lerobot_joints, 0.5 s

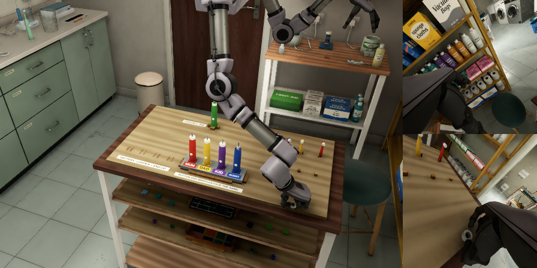R joints 5 24 55 66 -42 -70, 404 -424 21, 0 0 -100, 87 50 0, 14, tips 15 26 108, 23 67 109, 5 44 74, -11 40 66, -27 38 59. L joints 24 2 120 2 -107 1, 520 279 461, 0 0 -100, -100 0 0, 96, tips 15 12 123, 26 -105 124, 5 -106 125, -16 -106 122, -40 -102 103. Torso joints 781. Base. Camera 387 -1355 953, -28 77 -58, 94 34 0
{"right_j1.pos": 5.3, "right_j2.pos": 24.0, "right_j3.pos": 54.8, "right_j4.pos": 66.2, "right_j5.pos": -42.1, "right_j6.pos": -69.7, "right_grip.pos": 15, "right_thumb_x.pos": 15.5, "right_thumb_y.pos": 25.9, "right_thumb_z.pos": 108.4, "right_index_x.pos": 22.7, "right_index_y.pos": 66.8, "right_index_z.pos": 109.3, "right_middle_x.pos": 5.0, "right_middle_y.pos": 43.8, "right_middle_z.pos": 74.3, "right_ring_x.pos": -11.3, "right_ring_y.pos": 39.9, "right_ring_z.pos": 66.1, "right_little_x.pos": -27.1, "right_little_y.pos": 37.8, "right_little_z.pos": 59.3, "left_j1.pos": 24.3, "left_j2.pos": 2.1, "left_j3.pos": 119.8, "left_j4.pos": 2.1, "left_j5.pos": -107.1, "left_j6.pos": 1.1, "left_grip.pos": 100, "left_thumb_x.pos": 15.0, "left_thumb_y.pos": 12.0, "left_thumb_z.pos": 123.1, "left_index_x.pos": 25.9, "left_index_y.pos": -105.4, "left_index_z.pos": 124.4, "left_middle_x.pos": 5.0, "left_middle_y.pos": -106.2, "left_middle_z.pos": 125.3, "left_ring_x.pos": -16.1, "left_ring_y.pos": -106.3, "left_ring_z.pos": 121.7, "left_little_x.pos": -39.7, "left_little_y.pos": -102.0, "left_little_z.pos": 103.2, "t1.pos": 781.4, "forward.pos": 0.0, "left.pos": 0.0, "turn_left.pos": 0.0}

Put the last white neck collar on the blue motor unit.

{"right_j1.pos": 7.1, "right_j2.pos": 23.6, "right_j3.pos": 51.1, "right_j4.pos": 67.6, "right_j5.pos": -41.6, "right_j6.pos": -72.8, "right_grip.pos": 9, "right_thumb_x.pos": 16.3, "right_thumb_y.pos": 29.1, "right_thumb_z.pos": 107.0, "right_index_x.pos": 22.1, "right_index_y.pos": 58.0, "right_index_z.pos": 107.2, "right_middle_x.pos": 5.0, "right_middle_y.pos": 43.8, "right_middle_z.pos": 71.3, "right_ring_x.pos": -11.3, "right_ring_y.pos": 39.9, "right_ring_z.pos": 64.1, "right_little_x.pos": -27.1, "right_little_y.pos": 37.8, "right_little_z.pos": 57.3, "left_j1.pos": 24.3, "left_j2.pos": 2.1, "left_j3.pos": 119.8, "left_j4.pos": 2.1, "left_j5.pos": -107.1, "left_j6.pos": 1.1, "left_grip.pos": 100, "left_thumb_x.pos": 15.0, "left_thumb_y.pos": 12.0, "left_thumb_z.pos": 123.1, "left_index_x.pos": 25.9, "left_index_y.pos": -105.4, "left_index_z.pos": 124.4, "left_middle_x.pos": 5.0, "left_middle_y.pos": -106.2, "left_middle_z.pos": 125.3, "left_ring_x.pos": -16.1, "left_ring_y.pos": -106.3, "left_ring_z.pos": 121.7, "left_little_x.pos": -39.7, "left_little_y.pos": -102.0, "left_little_z.pos": 103.2, "t1.pos": 781.3, "forward.pos": -0.2, "left.pos": 0.0, "turn_left.pos": 0.0}
